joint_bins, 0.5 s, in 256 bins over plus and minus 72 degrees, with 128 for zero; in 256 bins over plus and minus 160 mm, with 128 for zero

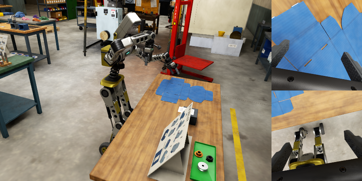R joints 140 43 -108 105 -51 97 -121, 363 -175 355, 0 0 -100, 0 -100 0, 110. L joints 32 45 -25 109 36 -86 74, 530 301 105, 57 5 -82, 58 -73 36, 110. Torso joints 447. Base. Camera 766 -1634 887, -29 84 -47, 94 34 4

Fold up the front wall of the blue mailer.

128 128 128 128 128 128 128 255 130 123 130 126 135 118 137 255 128 128 128 128
